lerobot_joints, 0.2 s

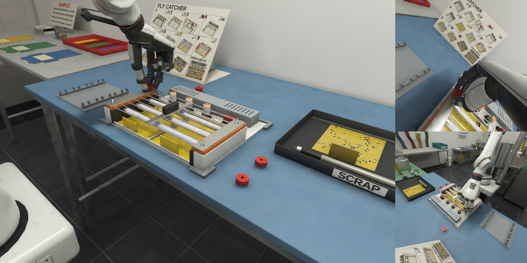R joints -15 4 119 -9 24 -2, 595 165 82, -1 -1 -100, 97 24 -1, 19, tips 21 45 177, 34 86 179, 9 85 179, -14 57 94, -30 56 84. Torso joints 416. Base. Camera 77 -471 380, 66 55 -50, 65 -76 1
{"j1.pos": -15.5, "j2.pos": 3.9, "j3.pos": 119.3, "j4.pos": -9.5, "j5.pos": 23.8, "j6.pos": -1.8, "grip.pos": 14, "thumb_x.pos": 21.2, "thumb_y.pos": 45.1, "thumb_z.pos": 177.2, "index_x.pos": 34.3, "index_y.pos": 86.1, "index_z.pos": 178.8, "middle_x.pos": 8.9, "middle_y.pos": 84.9, "middle_z.pos": 178.6, "ring_x.pos": -14.0, "ring_y.pos": 57.2, "ring_z.pos": 93.6, "little_x.pos": -30.4, "little_y.pos": 55.7, "little_z.pos": 84.2, "t1.pos": 416.3, "forward.pos": 0.0, "left.pos": 0.0, "turn_left.pos": 0.0}

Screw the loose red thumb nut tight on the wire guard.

{"j1.pos": -15.5, "j2.pos": 3.9, "j3.pos": 119.3, "j4.pos": -9.5, "j5.pos": 23.8, "j6.pos": -1.9, "grip.pos": 2, "thumb_x.pos": 22.8, "thumb_y.pos": 60.6, "thumb_z.pos": 172.1, "index_x.pos": 32.2, "index_y.pos": 80.2, "index_z.pos": 175.8, "middle_x.pos": 8.4, "middle_y.pos": 80.5, "middle_z.pos": 175.0, "ring_x.pos": -13.9, "ring_y.pos": 57.2, "ring_z.pos": 89.6, "little_x.pos": -29.5, "little_y.pos": 55.7, "little_z.pos": 80.2, "t1.pos": 416.3, "forward.pos": 0.0, "left.pos": 0.0, "turn_left.pos": 0.0}
